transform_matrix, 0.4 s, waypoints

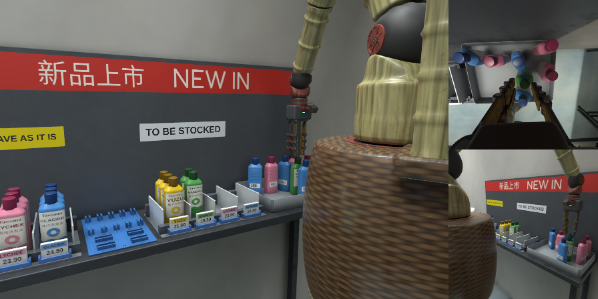R 424 -458 178, 0 0 -100, -41 -91 0, 38. Base. Camera -35 662 368, 58 -80 -16, -81 -59 0
matrix: 0.911 -0.412 -0.003 0.424 -0.412 -0.911 -0.003 -0.458 -0.002 0.004 -1.000 0.178; gripper: 0.038
base: 0.000 0.000 0.000

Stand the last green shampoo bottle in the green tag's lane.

matrix: 0.922 -0.388 -0.004 0.421 -0.388 -0.922 -0.002 -0.458 -0.003 0.003 -1.000 0.146
